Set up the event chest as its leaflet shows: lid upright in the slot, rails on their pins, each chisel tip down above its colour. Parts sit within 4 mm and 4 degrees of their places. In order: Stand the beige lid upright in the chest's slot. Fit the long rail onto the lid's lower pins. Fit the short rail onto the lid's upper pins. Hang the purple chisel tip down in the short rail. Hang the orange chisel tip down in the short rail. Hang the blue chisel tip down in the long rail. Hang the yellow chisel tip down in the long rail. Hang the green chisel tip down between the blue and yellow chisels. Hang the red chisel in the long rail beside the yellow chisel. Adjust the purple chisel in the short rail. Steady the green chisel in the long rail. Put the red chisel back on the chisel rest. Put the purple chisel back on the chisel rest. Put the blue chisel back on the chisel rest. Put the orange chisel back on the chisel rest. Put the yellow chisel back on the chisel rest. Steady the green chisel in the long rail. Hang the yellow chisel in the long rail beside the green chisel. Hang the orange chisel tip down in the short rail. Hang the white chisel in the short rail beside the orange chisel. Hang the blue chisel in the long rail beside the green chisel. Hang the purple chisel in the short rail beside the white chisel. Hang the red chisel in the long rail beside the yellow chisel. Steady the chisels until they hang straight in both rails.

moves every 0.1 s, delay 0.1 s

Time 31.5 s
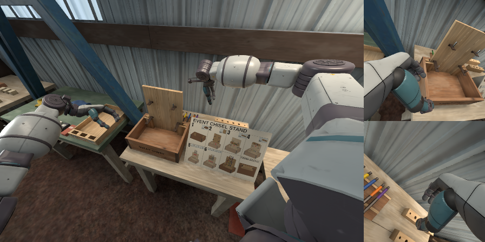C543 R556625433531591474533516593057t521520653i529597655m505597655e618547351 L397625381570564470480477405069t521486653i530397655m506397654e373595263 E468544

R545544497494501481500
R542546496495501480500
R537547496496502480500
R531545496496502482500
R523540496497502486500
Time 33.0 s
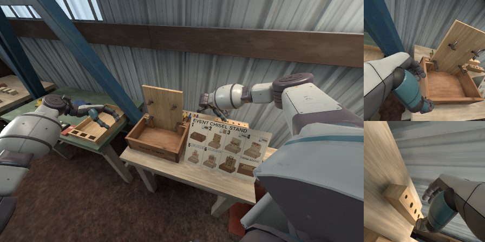C543 R588660429566563460543511590057t521520653i529597655m505597655e607561356 L397626381570564470480476405069t521486653i530397655m506397654e373595263 E468544

R506513495
R507517495500502500500
R508519495
R509519496
R509518497
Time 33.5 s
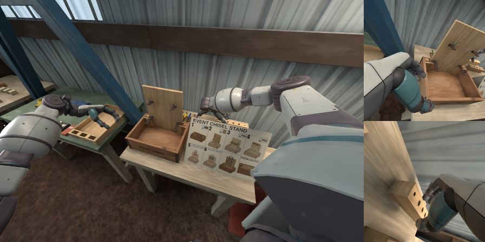C543 R591668426566563459545511589057t521520653i529597655m505597655e607563356 L397626381570564470480476405069t521486653i530397655m506397654e373595263 E468544

R509518496
R507515497
R505511498
R503506499
Re498498501
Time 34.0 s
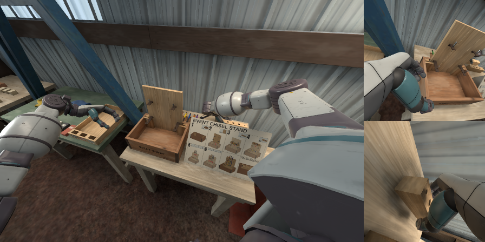C543 R595675425566563459545511589057t521520653i529597655m505597655e607566355 L397625381570564470480476405069t521486653i530397655m506397654e373595263 E468544

hold
Rt500503500i500498500m500498500
Rt500507500i500495500m500494500
Rt500510500i500491500m500491500
Rt500511500i500490500m500490500
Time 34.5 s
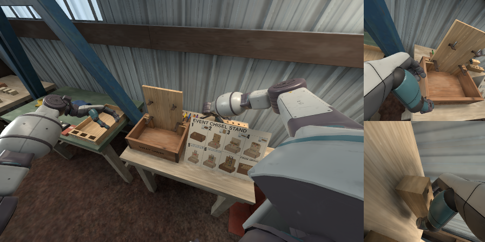C543 R595676425566563459545511589045t521526653i529592655m505591655e606566356 L397626381570564469480476405069t521486653i530397655m506397654e373595263 E468544

Rt500503500i500494500m500494500
Rt500498500i500499500m500499500
Rt501508498i500494498m501496498
Rt502519496i500488497m501494498
Rt502526493i500484496m500491497
Rm500492497
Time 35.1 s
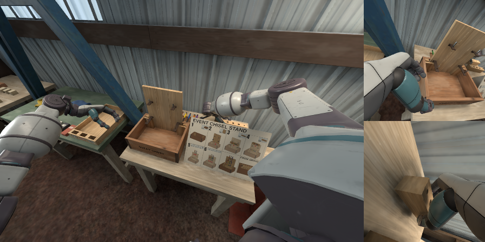C543 R595676425566563459545511589036t522530653i529586654m506586655e606566356 L397626381570564470480476405069t521486653i530397655m506397654e373595263 E468544

Rt502525493i500484496m500490497
hold
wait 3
R500501501
hold
R500501500
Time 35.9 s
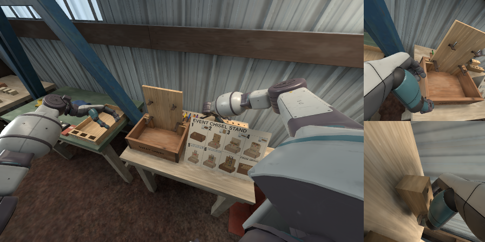C543 R595676425566563459545511589035t522531653i530586654m506586655e606566356 L397626381570564470480476405069t521486653i530397655m506397654e373595263 E468544

hold
hold
R500497500 L503499498503500501500t500502500i500499500m500498500
R500491500 L506497496506499503500t500503500i500498500m500497500
R501482500500500502500 L512495491511498506500i500498500
R500472500500502504500 L516491486515498508500
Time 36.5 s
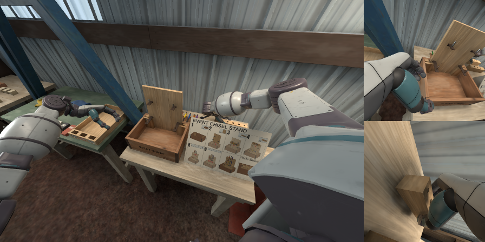C543 R595675425566563459545511589035t522531653i530586654m506586655e607566355 L398626380569567472481480404071t521488653i530396655m506396654e372597260 E468544

R500462500501504508500 L522491480520497510500
R499456500501506512500 L525489478523497511500
R498452501501509518500 L528490476524497512500
R496452501501512522500 L529490476524497512500
R492452501500514524500 L530491476524497512500
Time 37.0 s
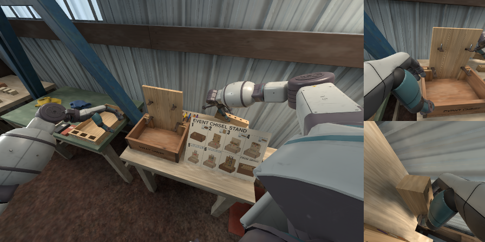C543 R593657425550574455549518585035t522531653i530586654m506586655e619556350 L408621373556583501487511401074t521489653i530395655m506394654e366607237 E468544

R487452501500515524500 L530491476524498511500e498518454
R482453500500517523500 L530491477525498511500
R478453500499518523500 L530492478525499511500
R473454499498519522500 L531490479525500511500
R470455498498520521500 L531489480524500511500
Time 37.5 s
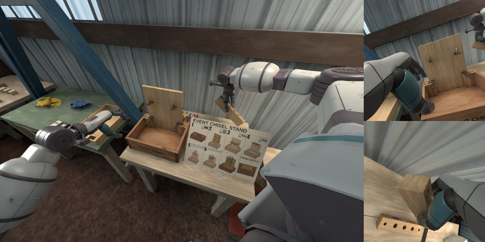C543 R584634425504586449559539571035t522531653i530586654m506586655e630549341 L423616363537584541484549414074t521489653i530395655m506394654e366617215 E468544

R466457496497521519500 L530489481524501511500
R463457495496521518500t501523494e502491498 L530488482525502512500
R459457493495521517500e501491499 L528485484525503512500
R458457491494522516500 L527484486524505511500
R458460488493522514500 L525485488523506511500
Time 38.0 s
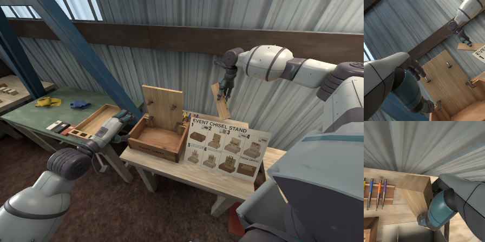C543 R564611423458578453563562547035t522531653i530586654m506586655e632545339 L437608354522565573469576443074t521489653i530395655m506394654e374628201 E468544

R457460486492522513500 L522483491524507512500
R456461483491522512500 L520484494523508512500
R456462481490522511500 L517486498522509512500
R455463479488522510500 L514489503520510511500
R455466476487522509500 L511491509518509510500
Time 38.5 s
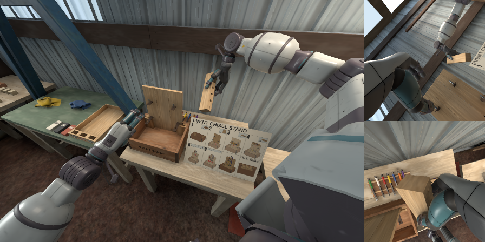C543 R541590416427560467559579513035t521531653i530586654m506586655e633543338 L449598350522535591448583481074t521489653i530395655m506394654e368621200 E468544

R454468474485522508500e498495502 L509493514513507508500
R455471471484522507500e499495501 L507495516509505505500
R455474469483521508500e499496501 L505496514505503503500
R456480468483521508500 L503497510
R456486467482520508500 L502497505
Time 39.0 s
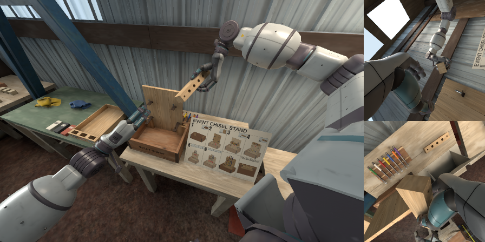C543 R518574403411543486545585472035t521531653i530586654m506587655e633541338 L454594356529517594437578505074t521489653i530395655m506394654e360610212 E468544

R457493467481520509500 L501500502
R456501468480519510500
R457508470480518511500
R456516471480517512500
R456523473481517513500
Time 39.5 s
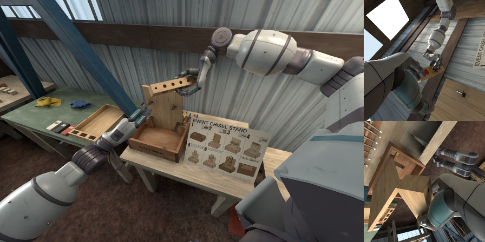C543 R495571389404528508516574435035t521531653i530586654m506586655e633543338 L454593358529517594437577506074t521489653i530395655m506394654e360610214 E468544

R455529474481517514500e498509502
R456532475482516515500
R460532477484514514500
R465530481486512512500
R475524487490509509500
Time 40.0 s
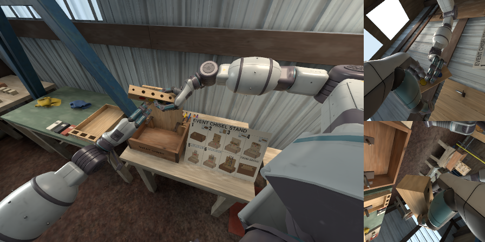C543 R473584377405511529480550416035t521531653i530586654m506586655e631548340 L454593358529517594437577505074t521489653i530395655m506394654e361610214 E468544

R484517491493506506500
R492509495
hold
R500500500500500501500
hold
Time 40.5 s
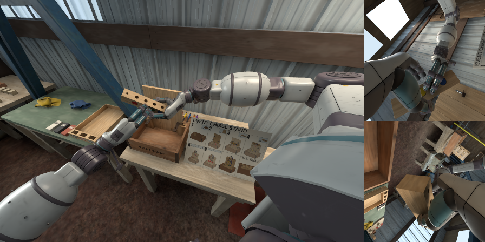C543 R465591374407506537468538414035t521531653i530586654m506586655e628553342 L454593358529517594437577506074t521489653i530395655m506394654e360610214 E468544

hold
L500500504500501500500
L500500508
L501499513499502500500
L502499516499502500500
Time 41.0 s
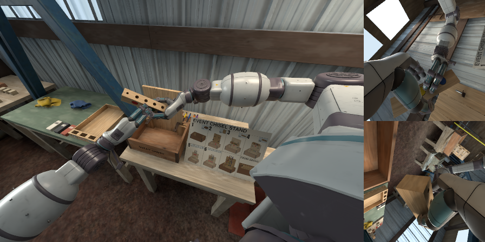C543 R465590374407505537467538414035t521531653i530586654m506586655e628553342 L454593359530517594437577506074t521489653i530395655m506394654e360609216 E468544

R500500500 L503497518
L504496517
L504494515
L505494514
L504496512
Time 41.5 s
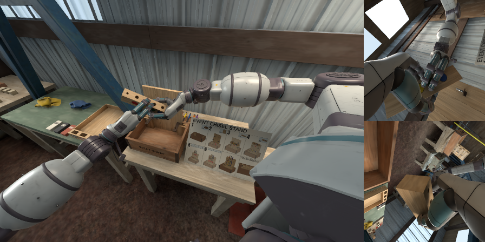C543 R465591374407505537467538414035t521531653i530586654m506586655e628553342 L456592367532518593437578507074t521489653i530395655m506394654e361606224 E468544

L503497509
L502498504
L501499501
hold
Lt500498500i500502500m500502500
Lt500495500i500505500m500505500
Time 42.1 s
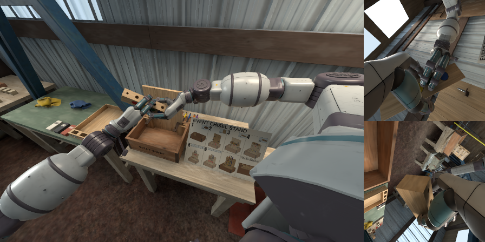C543 R465591374407505537467538414035t521531653i530586654m506586655e628553342 L457590371532518593437578507074t521489653i530395655m506395654e362606229 E468544

Lt500492500i500508500m500508500
Lt500490500i500510500m500510500
Lt500489500i500499500m499500500
Lt500498500i500502500m500500499
Lt501489499i500509499m500504499
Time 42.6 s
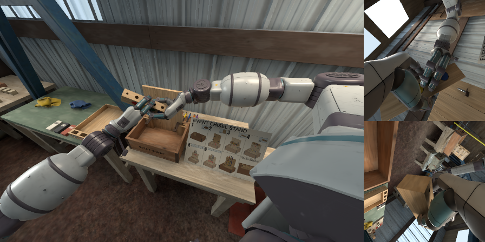C543 R465591374407505537467538413035t522531653i530586654m506586655e628553342 L457590371532518593437578507059t521480654i530400655m506400655e362606229 E468544

Lt502481496i500517497m501510498
Lt502479496i500517497
Lt502476495i500520497m500512498
hold
hold
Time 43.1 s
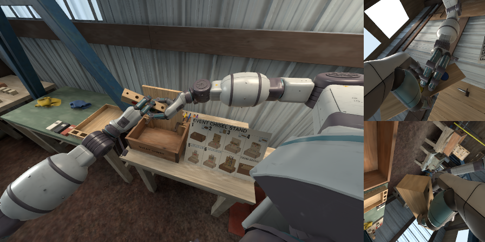C543 R465591374407505537468538413035t522531653i530586654m506586655e628553342 L457590371532518593437578507055t521478653i530403654m506402654e362606229 E468544

Rt500511497i500492498m500495498
Rt499500500i500499500m500500501
Rt500499500i500501500m500501500
hold
Rt499500500i500500499m500501500
Rt499499500i500500499m500501500
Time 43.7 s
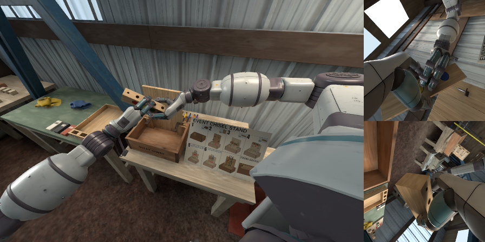C543 R465591374407505537467538413039t523529653i530589655m506588655e628553342 L457591371532518593437578507054t521478653i530404655m506404654e362606229 E468544

Rt499495500i500504500m500506500
Rt499492500i500507500m500507499
Rt500494500
Rt500497500i500502500
hold
Lt502475495i499518497m500507499
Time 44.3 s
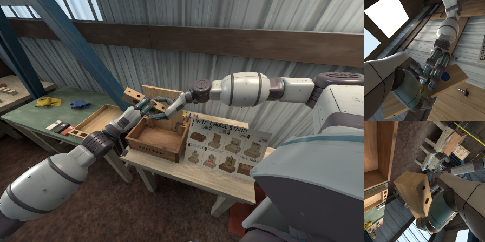C543 R465591374407505537467538414053t522522653i530596654m506595654e628553342 L457591371532518593437578506050t521477653i531406654m506407654e362606229 E468544

R502499499
R505497498
R511494496
R517491493499499499500 Lt502476496i499517497
R521489491498498497500 Lt501477496i499516497
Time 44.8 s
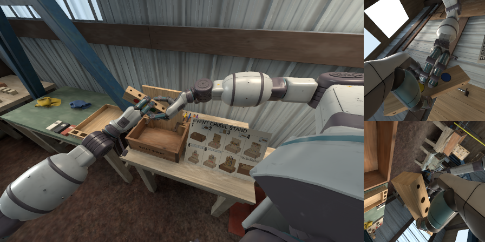C543 R467589373407505537467538414053t522521653i530595654m506595654e630552341 L457591371532518593437578506050t521477653i530406655m505408654e362606228 E468544

R522487490497495495500 Lt501478496i499515497m501505499
R519489488494492492500 Lt501479496
R514494484491489487500 Lt501480497i499514498
R509500478488488484500 Lt501481497
R507506471487487481500
